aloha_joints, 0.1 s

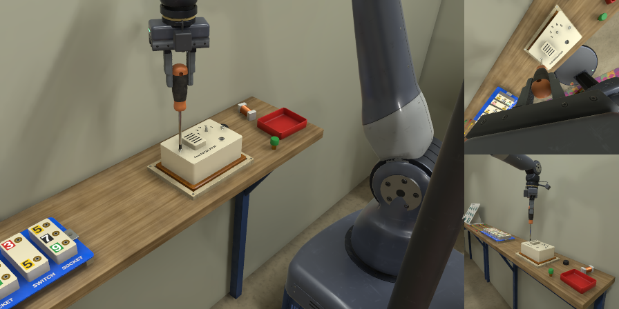R joints -16 31 68 1 82 -140, 526 138 253, -2 2 -100, -41 -91 -1, 31. Torso joints 525. Base. Camera -242 671 720, 61 -55 -57, -64 -76 4
[-0.275, 0.537, 1.188, 0.023, 1.426, -2.447, 0.28, 0.525, 0.000, 0.000, 0.000]

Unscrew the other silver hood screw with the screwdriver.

[-0.276, 0.533, 1.186, 0.020, 1.432, -2.435, 0.20, 0.524, 0.000, 0.000, 0.000]
